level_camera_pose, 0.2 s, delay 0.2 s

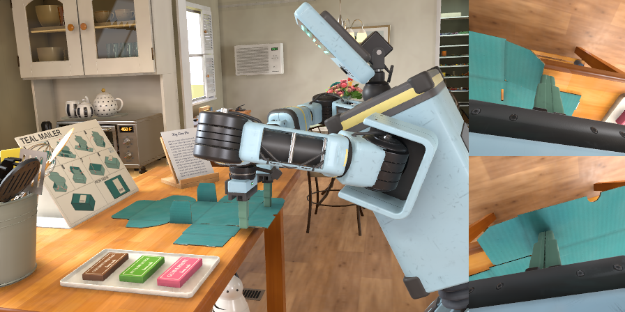R 82 440 1488, -5 99 -15, -29 -16 -94, 0. L 5 418 1237, -3 100 -4, -30 -5 -95, 0. Base. Camera 1365, -1 19 98, 100 5 0
R520610622495599485471484406000 L501605559497600496470495405000 B500500500

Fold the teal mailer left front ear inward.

R520613622496599485471484406005 L501611559500600504470504405000
